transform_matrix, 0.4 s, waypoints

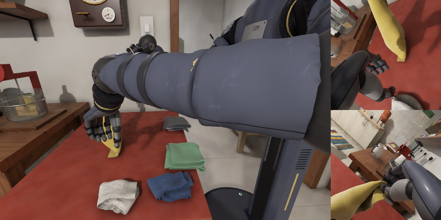R 635 -65 1063, 38 11 -92, 88 26 39, 0, tips 17 47 122, 22 60 126, 4 51 123, -12 50 122, -28 52 110. L 571 159 929, -1 0 -100, -67 74 1, 43, tips 15 -18 124, 21 -76 125, 4 -76 125, -13 -77 122, -28 -79 109. Base. Camera 417 548 1161, -1 -94 -35, -100 2 -3
right matrix: -0.282 0.881 0.380 0.635 0.959 0.261 0.108 -0.065 -0.004 0.395 -0.919 1.063; gripper: 0.000; thumb: 0.017 0.047 0.122; index: 0.022 0.060 0.126; middle: 0.004 0.051 0.123; ring: -0.012 0.050 0.122; little: -0.028 0.052 0.110
left matrix: -0.743 -0.669 -0.007 0.571 -0.669 0.743 0.003 0.159 0.003 0.007 -1.000 0.929; gripper: 0.043; thumb: 0.015 -0.018 0.124; index: 0.021 -0.076 0.125; middle: 0.004 -0.076 0.125; ring: -0.013 -0.077 0.122; little: -0.028 -0.079 0.109
base: 0.000 0.000 0.000

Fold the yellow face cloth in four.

right matrix: -0.250 0.881 0.402 0.658 0.968 0.233 0.092 -0.092 -0.012 0.412 -0.911 1.065; thumb: 0.017 0.059 0.117; index: 0.020 0.045 0.121; middle: 0.004 0.050 0.122; ring: -0.012 0.051 0.122; little: -0.028 0.054 0.110
left matrix: -0.740 -0.672 -0.006 0.571 -0.672 0.740 0.003 0.159 0.002 0.006 -1.000 0.930; ring: -0.013 -0.076 0.122; little: -0.028 -0.078 0.109
